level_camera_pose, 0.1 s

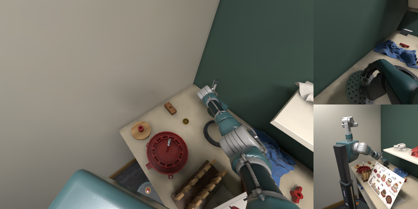R 404 659 458, 24 91 34, 82 -1 -57, 28, tips 15 24 124, 23 66 125, 6 68 125, -10 40 66, -21 39 59. Base. Camera 692, 0 80 60, 100 0 0
R601665365524591534582499443028t500500500i500500500m500500500r500500500l500500500 B500500500

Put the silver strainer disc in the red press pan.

R601665365524591534582499443021t500502500i500495500m500496500
